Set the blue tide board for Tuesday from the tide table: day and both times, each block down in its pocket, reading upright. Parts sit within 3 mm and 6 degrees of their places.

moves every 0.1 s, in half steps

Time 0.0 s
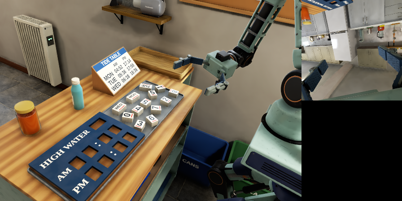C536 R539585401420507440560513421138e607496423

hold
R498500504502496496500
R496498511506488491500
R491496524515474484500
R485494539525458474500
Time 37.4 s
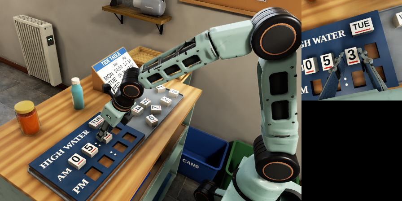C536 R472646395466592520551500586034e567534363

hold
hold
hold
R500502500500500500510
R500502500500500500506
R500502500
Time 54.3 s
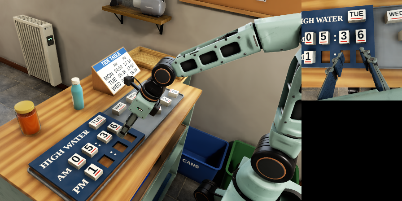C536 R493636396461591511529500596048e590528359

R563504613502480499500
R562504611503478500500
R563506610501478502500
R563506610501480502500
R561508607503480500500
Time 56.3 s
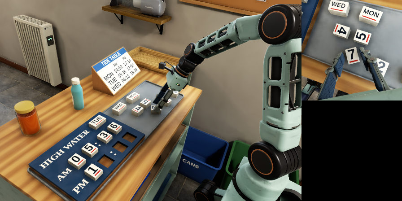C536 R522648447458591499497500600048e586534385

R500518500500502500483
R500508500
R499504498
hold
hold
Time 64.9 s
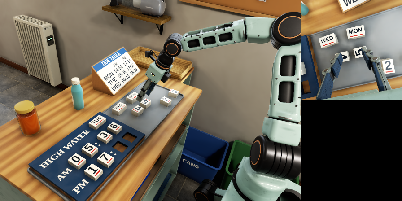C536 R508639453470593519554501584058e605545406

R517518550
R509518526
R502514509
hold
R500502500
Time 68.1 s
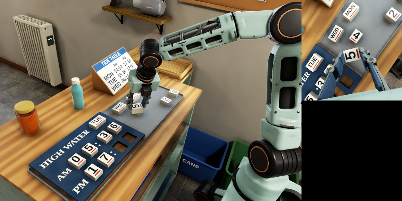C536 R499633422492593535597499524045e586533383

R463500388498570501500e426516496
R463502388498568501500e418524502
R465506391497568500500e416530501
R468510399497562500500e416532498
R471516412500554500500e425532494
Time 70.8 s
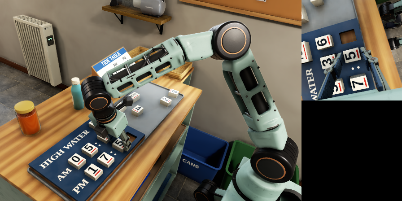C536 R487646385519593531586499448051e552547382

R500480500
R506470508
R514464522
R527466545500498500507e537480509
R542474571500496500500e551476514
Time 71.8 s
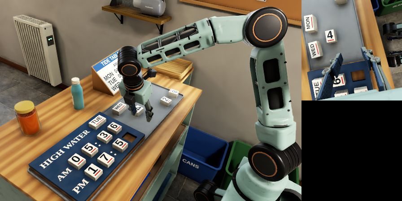C536 R506636418518593532588499452058e574537385

R562502606502496499500
R564502607502496499500e540494513
R564502607503496500500e536498518
R564504607503496500500e533502520
R564504607
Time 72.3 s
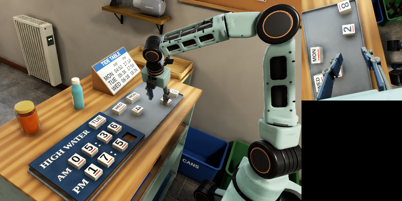C536 R524637446517593533589500455058e584536389

R564504607502496499500
R562504606
R563506603503496500500
R559508598e526516538
R549510581503498500500e522518539
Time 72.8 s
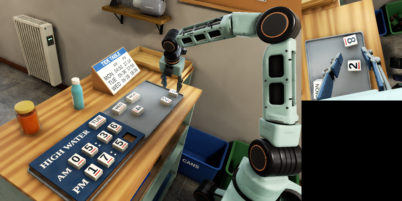C536 R541638475516593534591500458058e590540398

R537514562
R524516542502498499500
R511518522
R503514508
R501506502
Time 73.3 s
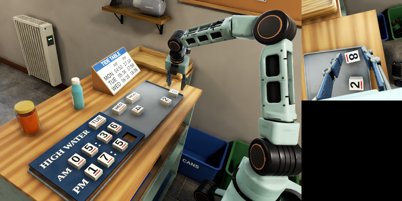C536 R547643485516593534591499459058e592543404

hold
hold
R495504496498500501500
R494510495497502502500
R494514495497502502500
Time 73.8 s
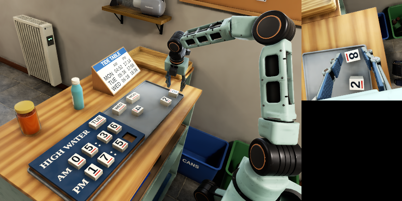C536 R546644484515593533591500458058e592543404

R495518496
R498524497
R500526500
R500520500
R498512501500500500483
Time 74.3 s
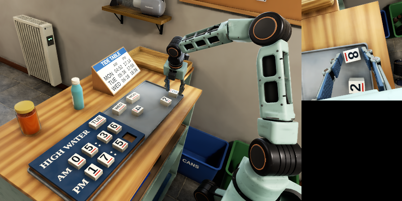C536 R545650484515593533591500458058e591545406

R500506500
hold
hold
R500496500
R500484500
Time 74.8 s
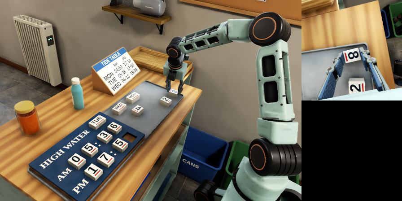C536 R545650484515593533591500458045e591545406

R499470498500498500495
R494452489500490500500e517484480
R487440477500478500500
R476444455500458500500
R465460437500438500500
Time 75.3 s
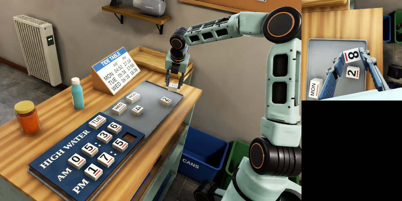C536 R541637477507593536598500481045e595539398

R458474424500424500500
R456482418499418498500
R452488413499414498500e534480449
R452492413498414501500e538488464
R454494417498416501500e541496484
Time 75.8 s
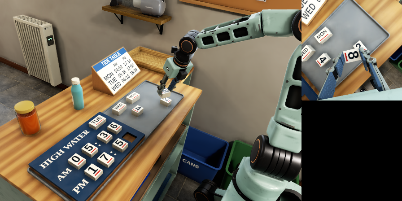C536 R529633454480593531583499555045e603532382

R452494416500414500500e548506507
R452496416500414500500
R453498418497414500500
R453498418497414500500
R450500417498414501500
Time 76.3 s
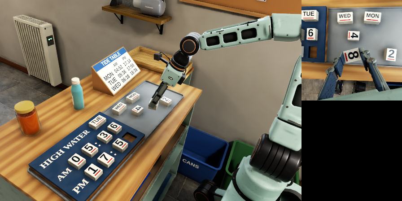C536 R516632431465594507518499598045e616537391

R450500417498414501500
R451502419498414501500
R451504419500416500500
R451506419500418500500e452560582
R452510421500420500500e437560575
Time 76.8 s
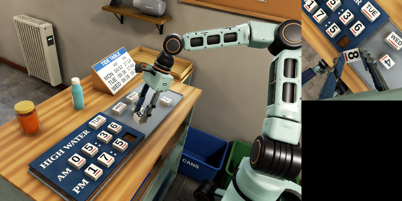C536 R503633409471594479441500581045e611552414

R458514431498428501500e429554559
R467522447498444501500e437544540
R477530463501462502500e451536527
R487530480501480502500e473522518
R497526492
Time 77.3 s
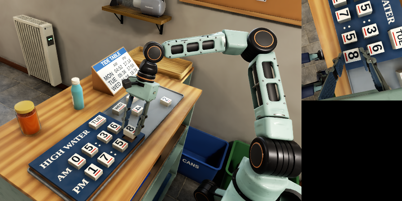C536 R496640398481593469415500552045e596563425

R502516499
R500506500
R500500500500500500500
hold
hold
R498504504500498500500
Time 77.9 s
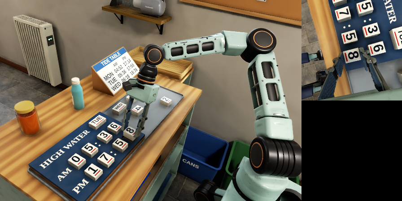C536 R496642398481593469415500552045e596563425

R496508508
R496508508499498498500
R498504504
R498506501
R499510498
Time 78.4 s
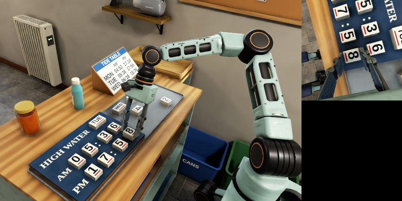C536 R495644400482593469414501551045e595565426

R499516498
R500520500
R501520502
R502512503502500499500
hold
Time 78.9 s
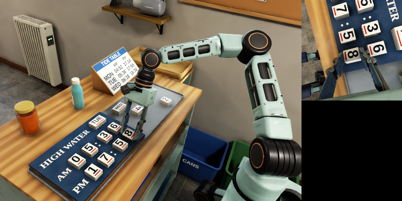C536 R495646399482593469414501551045e594566427

hold
R502506503500500500510
R502506503500500500506
hold
hold
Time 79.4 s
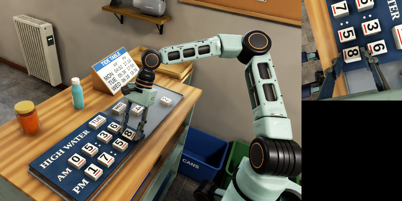C536 R495647400482593469414501551051e594566427

R500494500
R500484500
R500464500
R502444499498504501500
R502426496495514504540e528478484
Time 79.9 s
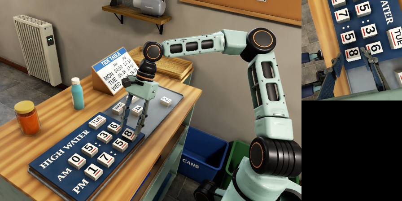C536 R496637399480593469415500553051e596563425

R502414493489528508540
R504418492486534511540
R504434492487530510540
R501454492490524507536
R501472494492518506500
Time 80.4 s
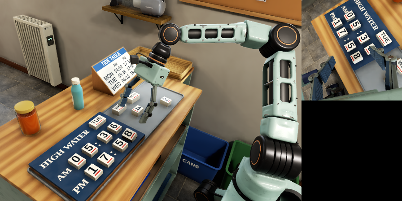C536 R496620397464588467433500574108e608556419

R500486497496510505500
hold
hold
hold
hold
R500508500505494494500
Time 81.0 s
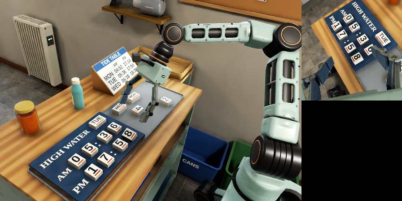C536 R496619397462587468435500576110e611555418

R498522501510488487460
R493546500520480480460
R494566502529472473460
R494572499534470472460
R496564501532472476470e421496485
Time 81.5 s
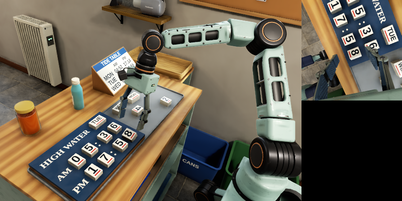C536 R495632397486597481420500561074e592553415

R497542500524480485500e444500489
R498524501516488491500
R501510502
R500502500503498500500
hold
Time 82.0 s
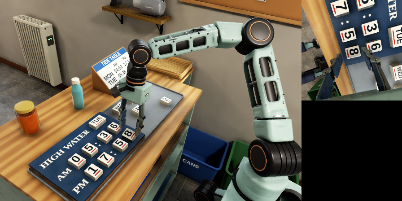C536 R495638398495600492414500552058e584553413

R500500500500500500500
R500502500
R497508500
R496514501500502500500
R497522502
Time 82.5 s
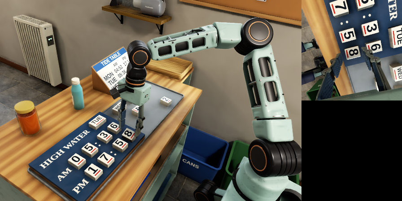C536 R494640398496600492415500552058e583553414

R498524501
R499522498
R500516500500500500483
R500508500
hold
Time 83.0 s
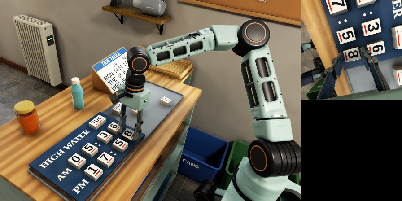C536 R494644398496600492415500552045e582554415

hold
hold
R500492500500500500493
R500482500498500501504
R501476502495500504500
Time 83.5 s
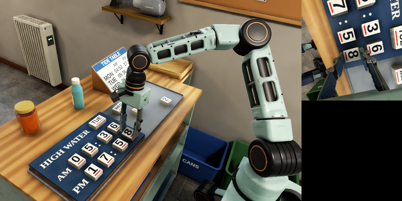C536 R494642398495600492415500552045e582554414

R502476503486500508500
R506486508463500521500
R508496514446498531500e593592590
R507506512455498527500e574588574
R502512503478500514500e535550536
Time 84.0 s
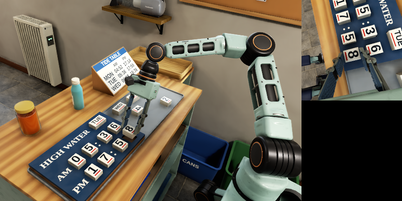C536 R496640400477589460414500551045e598568428

R499510498494500505500
hold
hold
hold
R502506499502500499500
R503510500502498499500
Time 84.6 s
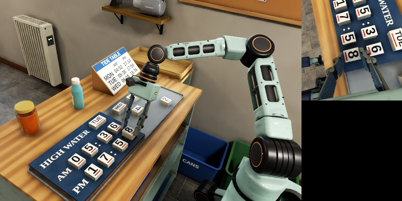C536 R496642400476588460414500551045e600570430

R500510500
R498506501
R499506498
R499510498
R500516500
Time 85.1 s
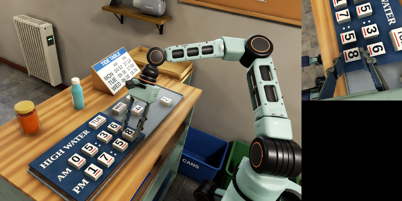C536 R495644399476588460414500551045e599571430

R500518500
R500512500
hold
hold
R500504500500500500510
R500504500500500500506
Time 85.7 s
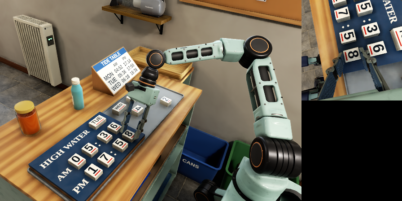C536 R495646400476588460414500551045e599571431

hold
hold
R500492500
R500476500
R502448499500506500500
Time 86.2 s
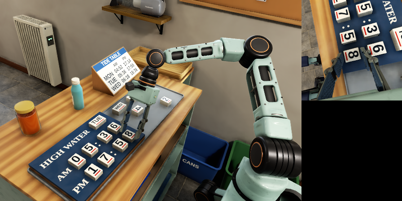C536 R495644399476588459414500551051e599571430

R501418494498518501500
R503402490498528501540
R502408486496534501540
R500426487497534502540e537456459
R501456492497526502540e528472471
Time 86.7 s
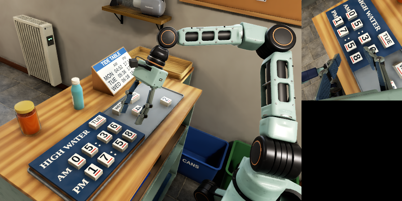C536 R496622397465587466429500571077e608557420

R501478494497516502534
hold
hold
hold
hold
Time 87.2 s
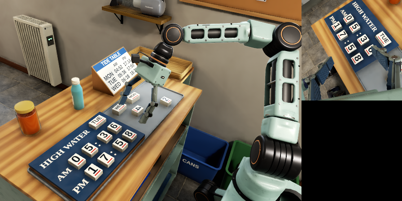C536 R496619396462587467435500576111e610555417

hold
hold
hold
hold
hold
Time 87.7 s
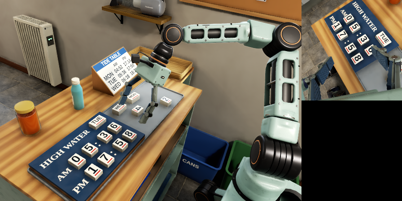C536 R496619396462587467435500576111e610555417

hold
hold
hold
hold
hold
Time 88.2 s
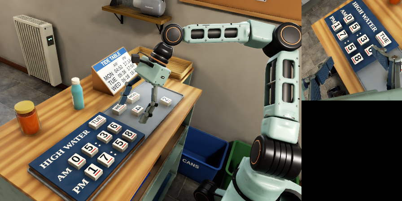C536 R496619396462587467435500576111e610555417

done
